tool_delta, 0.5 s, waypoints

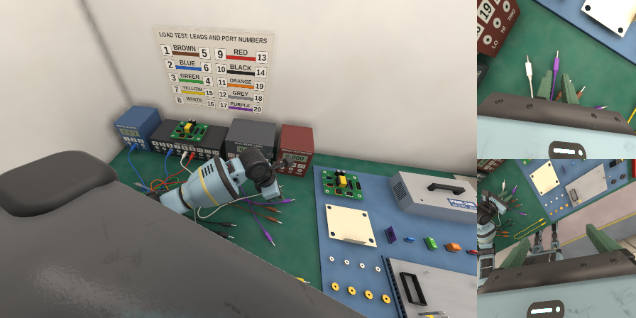R 340 123 117, 0 100 0, 89 0 -46, 110. L 145 558 347, 50 86 6, 8 2 -100, 19. Base. Head 28 47. Camera 617, 0 73 68, 100 0 0

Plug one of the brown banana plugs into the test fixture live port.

R500500500 L476553481475500543503
